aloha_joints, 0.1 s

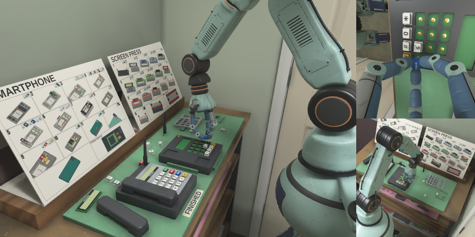R joints 18 22 117 9 51 8, 331 -88 78, -25 17 -95, 80 -52 -30, 13, tips 0 -14 147, 13 8 146, -12 7 146. Torso joints 282. Base. Camera 159 755 526, 29 -86 -41, -95 -32 2
[0.309, 0.390, 2.048, 0.161, 0.882, 0.142, 0.09, 0.000, -0.014, 0.147, 0.013, 0.008, 0.146, -0.012, 0.007, 0.146, 0.282, 0.000, 0.000, 0.000]

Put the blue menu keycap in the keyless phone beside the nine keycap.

[0.307, 0.409, 2.053, 0.164, 0.867, 0.172, 0.00, 0.000, -0.011, 0.145, 0.011, 0.005, 0.145, -0.011, 0.007, 0.145, 0.282, 0.000, 0.000, 0.000]
